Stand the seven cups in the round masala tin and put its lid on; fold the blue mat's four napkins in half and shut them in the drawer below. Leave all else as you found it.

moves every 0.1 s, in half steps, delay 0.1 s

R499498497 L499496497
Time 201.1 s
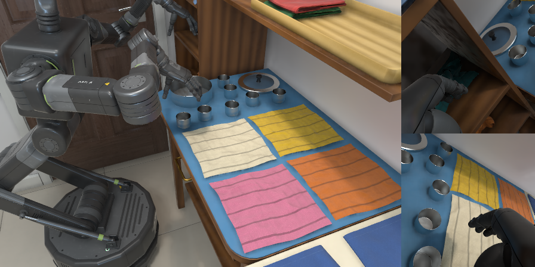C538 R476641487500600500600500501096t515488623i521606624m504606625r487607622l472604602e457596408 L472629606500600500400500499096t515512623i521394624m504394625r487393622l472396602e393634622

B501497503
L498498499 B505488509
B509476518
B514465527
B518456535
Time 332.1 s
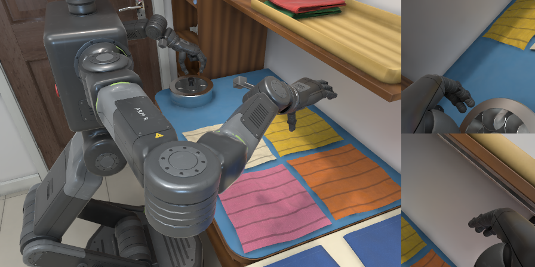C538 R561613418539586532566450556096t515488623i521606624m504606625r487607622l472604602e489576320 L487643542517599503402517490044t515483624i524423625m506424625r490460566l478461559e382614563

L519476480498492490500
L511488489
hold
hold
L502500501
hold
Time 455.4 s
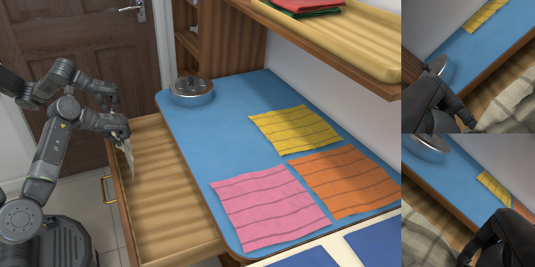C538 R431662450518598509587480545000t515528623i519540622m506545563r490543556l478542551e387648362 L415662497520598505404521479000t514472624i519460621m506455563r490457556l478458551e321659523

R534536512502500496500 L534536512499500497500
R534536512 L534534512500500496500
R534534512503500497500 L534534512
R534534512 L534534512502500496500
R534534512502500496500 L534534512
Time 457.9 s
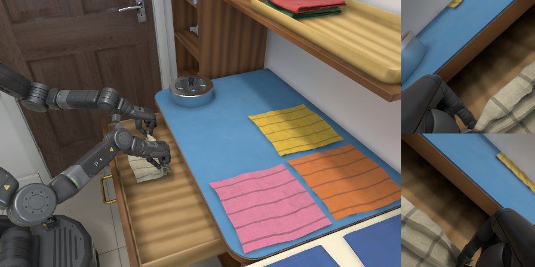C538 R456697459513599506588485545000t515528623i519540622m506545563r490543556l478542551e389649376 L440697506514599503403514479000t514472624i519460621m506455563r490457556l478458551e332656517

R481512494494500515500 L483512493496500514500
R485510496495500511500 L485510494497500512500
R489510495497500507500 L488510497498500510500
R493510497496500505500 L492510499
R496508498 L496508498499500502500
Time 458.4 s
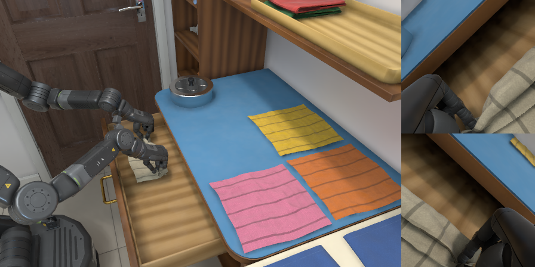C538 R453701458504600502589496545000t514528623i519540622m506545563r490543556l478542551e389649377 L436701504504600501402504479000t514472624i519460621m506455563r490457556l478458551e333656517

R497504501 L496506498
R498502499
R498500499 L498500499
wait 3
R496498498t504533486i505476483m500500501r500500501l500500501 L496500498t505466486i505523483m500500501r500500501
R494500498t502519494i501496496m500499505r500499504l501499504 L494502498t503481494i501503496m500501505r500501502l501502502
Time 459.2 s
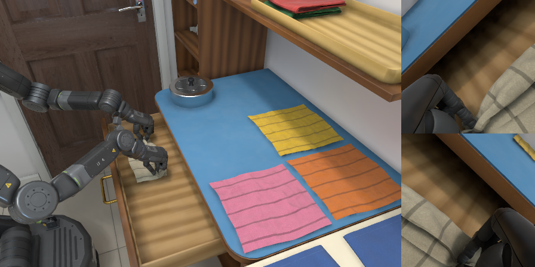C538 R452702458504600501589496545000t514528623i519540622m506545563r490543556l478542551e389649378 L436702504504600501402504479000t514472624i519460621m506455563r490457556l478458551e333656517

R493500497t501502500i497521503m500498508r500498508l501498506 L492502499t501498500i497478504m500502510r500502505l501502505
R493498497499500502500t501495501i497528504m500500506r500499505l501498507 L492500499t501505501i496471504m500500508r500502509l501502508
R493498497t501491502i496530503m500500506l500499503 L492498499t502509501i496470503m500500506l500501506
R492498499i498517501m500500505r500500502l500500502 L493496497
R490498498t500497500i499505500m500499503l500500502 L491498496t500503500i499493500l500500501
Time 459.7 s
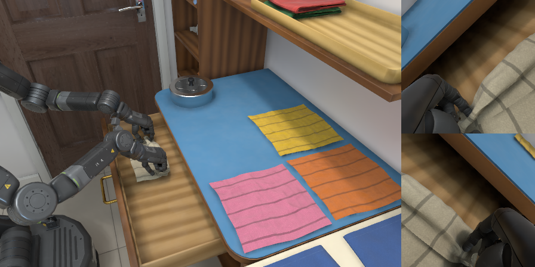C538 R451702457503600501589497545017t515525624i515570625m506544572r490541562l478540557e389650377 L434702504504600501402504479018t515476624i515430625m506456573r490459565l479461559e331657517

R491498496i500498500m500500502r500500502 L490498498i500501500m500500501
R491498496r500500502 L490498498i501503500
R491498496l501499501 L493498497t500493500i501504500
R491498496r500499501 L493498497t501487498i502509499m500500498r500500498l500499498
R493496497r500499501 L491498496t502481495i502516496m500500497r500500497l501500497
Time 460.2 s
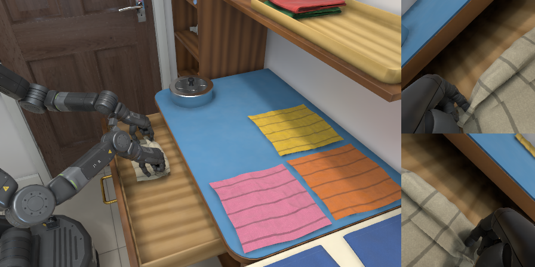C538 R448702457503600501589497545019t515523624i515571625m506543574r490541565l479539560e387651375 L432702503504600501402504479017t515474624i515429625m506456574r490459565l478461559e330658517

R493496497 L490498498499500502500t501486496i501513497m500500497l501499497
R491498496 L490498498t500495499i500504499m500500497r500500497l501499498
R490500498 L493498497t499502502i499497502m500500497r500500497l501499498
R490498498 L493498497t499505503i499495502m500500497l500500498
R493498497 L493496497i499496501m500500497r500500497l500500498
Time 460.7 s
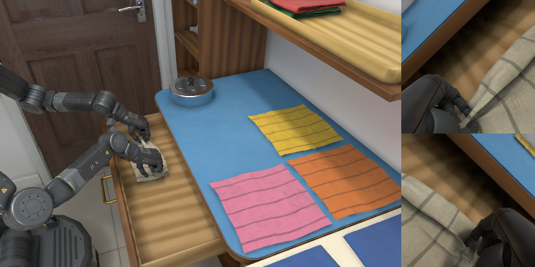C538 R447702456503600501589497545019t515523624i515571625m506543574r490540566l479539560e387651374 L430702502503600500402503479000t516461622i516440624m507456569r490459561l479460555e328658517

R493498497 L493498497i499498501r500499498
L494498498m499500500r500499500l500500501
Lt500501501i500499501m500500502r500500502
Lm500500503r500500503l500500502
Lm500500503r500501503l501500502
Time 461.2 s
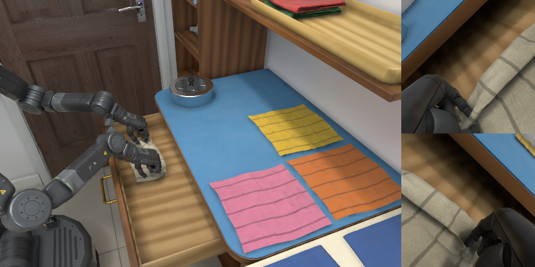C538 R445702456503600501589497545019t515523624i515571625m506543574r490540566l479539560e386652373 L429702502503600500402503479004t515465624i516436625m506456568r490459560l478460555e328659517

Lm500500503
Lr500500502l501501502
L500498500m500500502
Li499500500r500500501
Ll500500501
Lm500500501r500500501
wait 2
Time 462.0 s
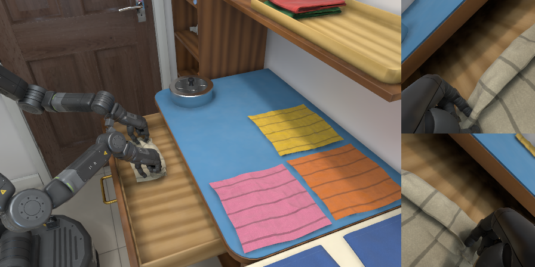C538 R446702456503600501589497545019t515523624i515571625m506543574r490540566l479539560e386652373 L429702502503600500402503479004t515465624i515436625m507457572r490459565l479461558e328659517

R498494499t500494500i500506500 L498494499t500502500i500498500
R500488500t500488500i500512500 L498488499t500513501i500490501m500500501r500500501l500500501
R501482503t500484500i500516500 L500480500t500524501i500481501m500500502
R502480505501498498500i500511500 L500474500t500525500i500480500
R506484511504496495500 L500474500501502498500
R509490515505494493500 L503476499502502496500i500494499
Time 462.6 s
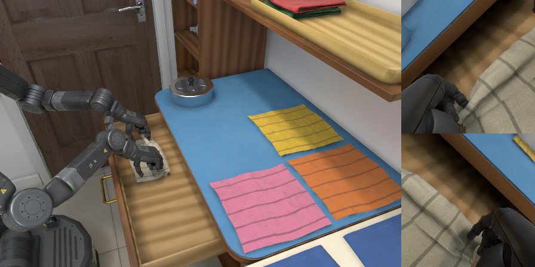C538 R446699457504600502589496546042t515508624i515586625m506543575r490540566l479539560e387651373 L429698502503600500402503479037t515488625i515416626m507457574r490459566l479461559e328658518

R511496520506494492500 L507478499502502494500
R512498523504494491500 L512480498501504494500
R513498521504494491500 L512484497501504494500t500501500
R514498519506494492500 L512484498501504492500
R513500516 L512484497503506493500
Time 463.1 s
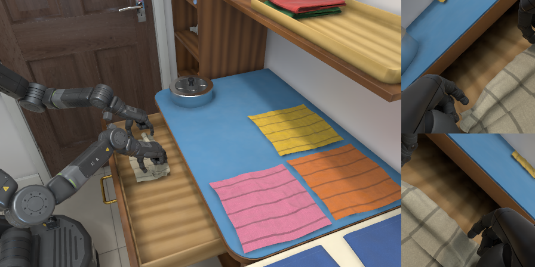C538 R450698462511599507585487551044t515506624i515587625m506543575r490540566l479539560e388651376 L432693501509600501402509482044t515494625i515413625m507457574r490459566l479461559e329657519

R513500514502498496500e510492513 L512482498503506493500
R513500510 L512484498501504494500e505492509
R512502507 L512486498501502494500
R508502506 L507488499500502496500
R505500504 L503492497501502498500
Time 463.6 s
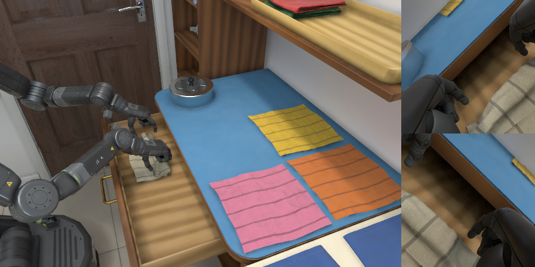C538 R454699466513599508584485552044t515506624i515587625m506543575r490540566l479539560e389649380 L436690501515599502402515486044t515494625i515413625m507457574r490459566l479461559e330656520

R502498501 L500494500501502498500
hold
hold
hold
R501496494500498500500 L503504499
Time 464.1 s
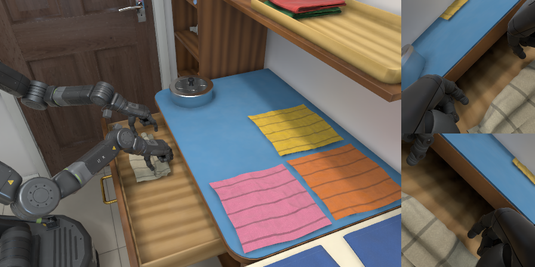C538 R455699466513599508584485552044t515506624i515587625m506543575r490540566l479539560e389649380 L437689501516599502402516487044t515494625i515413625m507457574r490459566l479461559e330656520

R504494491500494500500 L508510501500502500500
R506492485501492498500 L514514504500504500500
R507492483501492498500 L517518507500504500500
R505496489500494500500 L517520507500506500500
R502502496502496501500 L517520507500506500500
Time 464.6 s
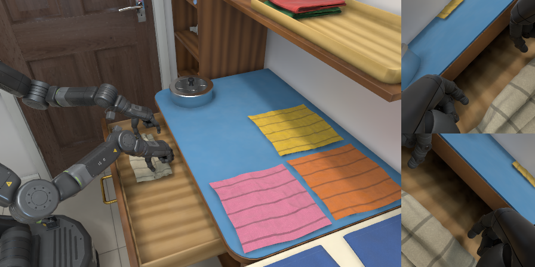C538 R456698463513599509581484556044t515506624i515587625m506543575r490540566l479539560e391648376 L440693502515599502402515490044t515494625i515413625m507457574r490459566l479461559e333655520

R501506498 L517520507499504497500
R499506497500500500500 L513518506499504497500
R498506499 L507514503
R500506500 L504510502500502500500
R499504502 L502510501
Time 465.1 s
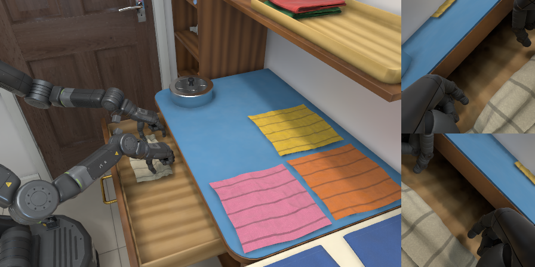C538 R457700463513599510580484557044t515506624i515587625m506543575r490540566l479539560e391648377 L444699504516599501401516494044t515494625i515413625m507457574r490459566l479461559e335654519

R497500501 L502508501
R496500498 L500508500
R494500498 L498506499
R491500496t500500501
R489500495 L494502499
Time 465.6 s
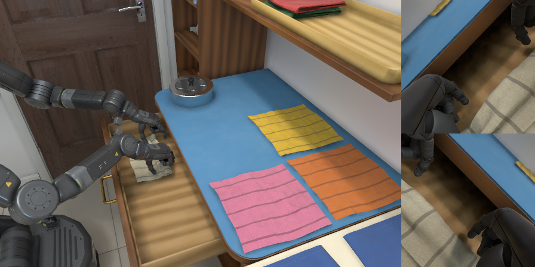C538 R456701463513599510580484557043t515507624i515587625m506543575r490540566l479539560e390648376 L444701504516599501401516494045t515494624i515413625m507457574r490459566l479461559e336654518

R489500495 L490502498
R489500495t501498500 L486502496
R487502494t501497500 L485502496
R487502494 L485502496
R489500495t501496500 L485502496
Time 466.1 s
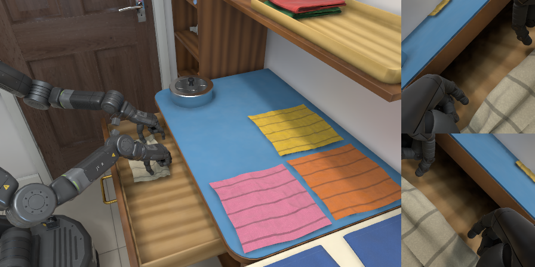C538 R453701462513599510580484557042t515508625i515587625m506543575r490540566l479539560e389649374 L442701503516599501401516494043t515492625i515413625m507457574r490459566l479461559e333655519

R489502495t501496499 L485502496t501502500
R486502496t501496499 L483502495
R486502496 L483502495t501503499
R491500496 L486502496
R493500497 L490502498
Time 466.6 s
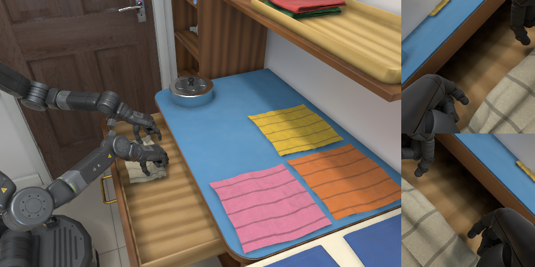C538 R450701461513599510580484557044t515506624i515587625m506543575r490540566l479539560e388650373 L438701501516599501401516494043t515493624i515413625m507457574r490459566l479461559e330656519

Lt501503500
hold
hold
R499496497t500506501i500495500 L497496501t500493501i500506500
R499490497t500512501i500489500 L497492501t500487501i500512500
R498482499t499506500i500495500m500500499l500500499 L498484499i500512500
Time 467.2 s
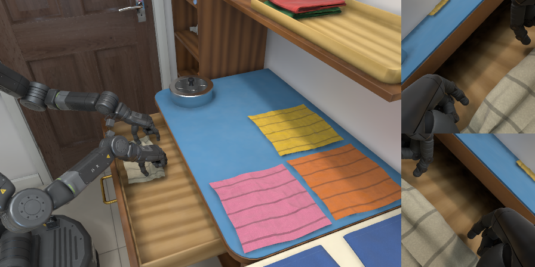C538 R450700460512599509581484557038t515510625i515582625m506543575r490540566l479539560e387650372 L438700501516599501401516494036t515488625i515419625m507457574r490459566l479461559e330657519

R497478501t500518498i501484498m500500497r500500498l500500498 L498478499t500490500i500512500
R498480499499500502500t500500499i500497500m499500500r500501500l500500499 L496480500501498503500t500493500i500505500
R500486496497502503500t500502500m500500501r500500501 L493486501500498504500t500499500i500504500
R499490493496502505500r500500501l500500501 L492492503499498506500t500497500
R497496492495502507500 L489498504499498508500t500496499i500507499m500500499
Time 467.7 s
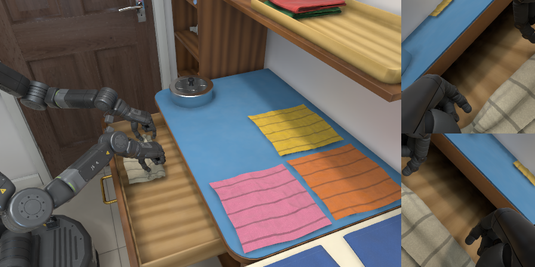C538 R450697459511599507581487557027t515518624i515575625m506543574r490540566l479539559e389649371 L436697502513599501401513493021t515479625i515429625m507457574r490459566l479461559e330656520

R497498492495504507500 L489498504499498508500t500498500i500501500m499500500
R496500489494504508500 L489498504501498509500t500499500
R496498489494504508500 L489498504501498509500
R498498490495504507500 L488498502499498508500
R499502493496502505500 L490500502499498506500
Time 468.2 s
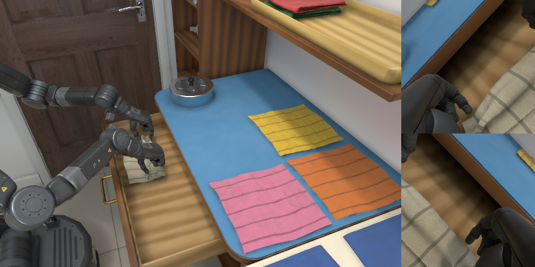C538 R449697457504600502584496554027t515518624i515576625m506543574r490540566l479539560e390648372 L434697503505600500401505491018t515476625i515431625m506457574r490459566l479461559e331655521

R498506495 L493502501500498504500
R497510497499500502500 L496508500
R498514499 L497514501499500502500
R497514501 L498516499
R498514499 L498514499
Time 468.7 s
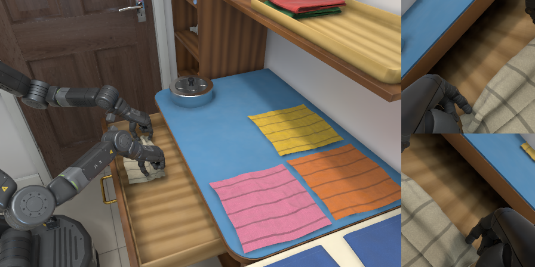C538 R449700456502600501584498554027t515518624i515576625m506543574r490540566l479539560e390648373 L433700503502600500401502490018t515476625i515431625m506457574r490459566l479461559e331655520

R498510499 L498512499
R498508499 L498510499
R500506500 L498506499
hold
R498502499 L499504502
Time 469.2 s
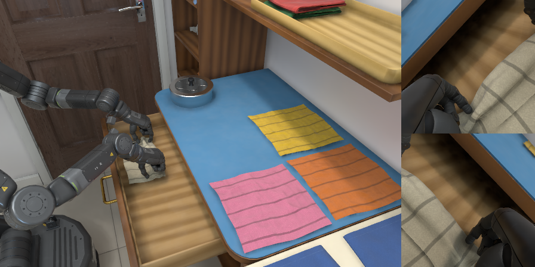C538 R449702456502600501584498554027t515518624i515576625m506543574r490540566l479539560e389649373 L432702503502600500401502490018t515476624i515431625m506457574r490459566l479461559e331656520

hold
hold
hold
R496502498500502500500t500495500i500505500 L496504500500498500500t500506500i499494500
R494502498t500487500i500511500 L494504499500496500500t500513500i499489500
R493502497500504500500t500482500i500513500 L492504499t501518499i500487500
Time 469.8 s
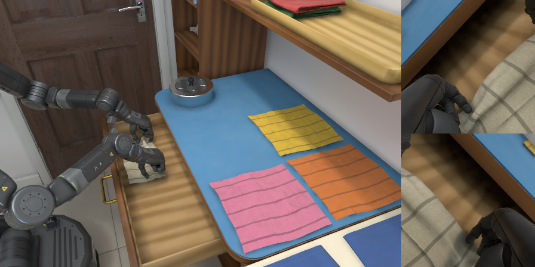C538 R448702456502600501585498553032t515515624i515581626m506543574r490540566l479539560e389649373 L433702503502600500401502488023t515479624i515425625m506457574r490459566l479461559e331656519

R491504496t501482500 L491502496500496500500t501518499
R491504496498504499500t500487499i500504500 L488504497t500514499m501500500
R492504494t500492499e500500496 L490502498500496500500t500509500i500499500
R491502496500502500500 L490502498502496501500
R491502496500504500500t500498500 L491502496502496501500t499502500
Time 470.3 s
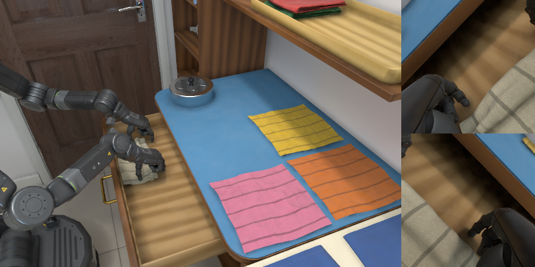C538 R447702456501600500586499551054t516498624i515590626m506543574r490540566l479539560e389649373 L431702502501600500401501485046t516497624i515417625m507456574r490459566l479461559e330657519

R491502496t499500500 L490502498500496500500t499499500
R493502497500502500500t499502500 L492502499t499497500
R495502496t500503500 L494502499501498498500t499497501
R497502497501502498500t500503500 Lt499497501
Rt500503500 Lt499496501
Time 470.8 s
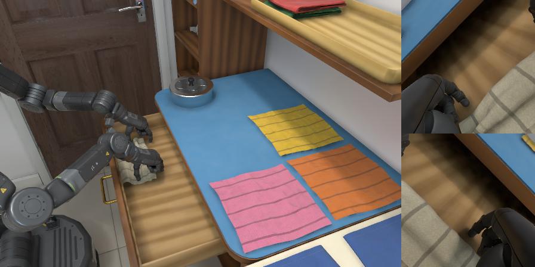C538 R445703455501600500587499549052t515500624i515590626m506543574r490540566l479539560e388650372 L430702502502600500401502483043t515494624i515417625m507456574r490459566l479461559e329658518

Rt500504501 L497504501500500500500t500495500
Lt500495500
Rt501505501 Lt500495500
Lt500495500
Rt501506500 Lt500495500
R504502500t501506500 L502502501t500495500
R508502501t501506500 L506502502
R514502504 L511502505501500498500t501496500
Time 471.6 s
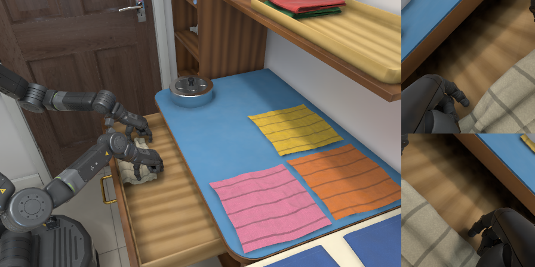C538 R446702455501600500587499549048t515504624i515590626m506543574r490540566l479539560e388650373 L430702502501600500401501483038t514490624i515417625m507456574r490459566l479461559e329657518

R515502504502500496500 L515502506502500496500
R517502507 L517502507
R517502505502500496500 L515502506500500496500
R517502505t500504501 L515502506
R517502505502500496500 L515502506
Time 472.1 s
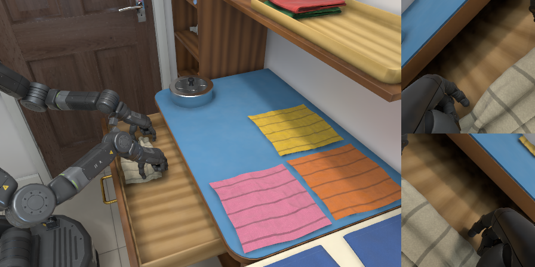C538 R450702457503600501587497549047t515504624i515590626m506543574r490540566l479539560e390649375 L434702503503600501402503483037t515489624i515417625m507456574r490459566l479461559e332656518

R517502505502500494500 L517502507502500496500t501498500
R517502505 L517502507
R517502505503500497500t500504500 L515502506502500496500
R517502505503500497500 L515502504t500499501
R514502504502500496500 L513502506499500497500
